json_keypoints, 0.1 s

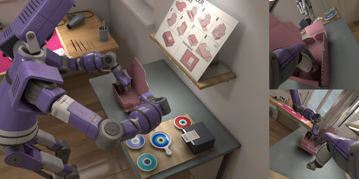R 510 -192 913, 2 30 -95, 8 95 30, 44, tips 15 6 124, 15 86 125, 6 44 74, -10 40 66. L 508 62 818, 0 -1 -100, -45 89 0, 5, tips 15 -33 124, 15 -61 125, 7 -43 75, -10 -40 66. Base. Camera 45 -1029 1891, 33 67 -66, 90 -44 0
{"right": {"points": [506.9, -228.7, 1027.5, 507.2, -222.4, 903.5, 512.6, -162.1, 922.9], "thumb": [14.8, 6.1, 124.3], "index": [14.7, 85.7, 125.2], "middle": [6.2, 43.5, 74.5], "ring": [-10.2, 40.5, 65.8]}, "left": {"points": [507.9, 62.7, 937.7, 502.3, 73.1, 817.6, 513.4, 51.1, 817.7], "thumb": [14.9, -32.7, 124.4], "index": [15.4, -61.1, 125.3], "middle": [6.6, -43.5, 74.6], "ring": [-9.9, -40.1, 66.1]}, "base": [0.0, 0.0, 0.000]}

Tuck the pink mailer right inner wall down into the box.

{"right": {"points": [508.8, -230.4, 1019.2, 509.2, -220.2, 896.2, 514.2, -165.8, 914.2], "thumb": [14.8, 11.1, 124.3], "index": [15.3, 82.3, 125.1], "middle": [6.2, 43.3, 75.0], "ring": [-9.5, 40.5, 65.9]}, "left": {"points": [507.0, 64.2, 926.6, 499.4, 77.2, 806.6, 512.8, 50.4, 806.6], "thumb": [14.0, -28.8, 125.4], "index": [14.5, -64.8, 126.2], "middle": [6.5, -43.3, 73.7], "ring": [-9.9, -40.1, 66.2]}}
